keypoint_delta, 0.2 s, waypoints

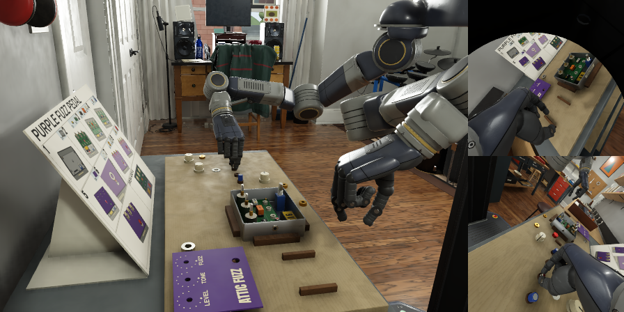R 6 370 960, 2 100 -6, 34 -6 -94, 0, tips 15 37 125, 16 56 125, 7 43 71, -10 40 63, -21 39 57. L 191 274 495, -2 100 1, 97 2 -25, 12, tips 15 -28 125, 15 -66 126, 6 -44 74, -10 -40 66, -21 -39 60. Base. Camera 405, 0 34 94, 100 -1 0

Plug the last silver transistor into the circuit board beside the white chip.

R500497499t501507498i501494498m500500498r500500498l501501498 L500500500504500499496500501t500500500i500500500m500500500r500500500l501500500 B500500500
